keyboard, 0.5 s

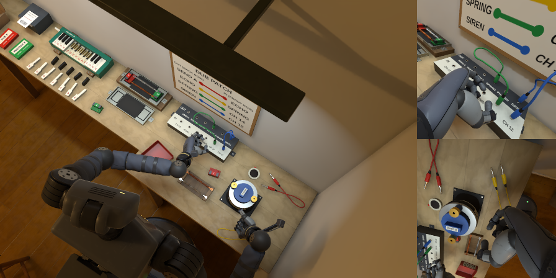R 156 1475 262, -44 41 80, 24 91 -34, 12, tips 17 27 106, 17 66 108, 7 43 74, -10 40 66, -21 40 59. L 18 1557 592, 75 60 29, 35 0 -93, 13, tips 18 -27 106, 17 -67 107, 7 -43 74, -10 -40 64, -22 -39 59. Base. Camera 1647, 2 93 37, 100 -2 0

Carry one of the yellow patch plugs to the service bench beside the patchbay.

R> d4 s3 i1 q2 l2 L> a13 r14 s9 ring 0 0 1 little 1 0 1
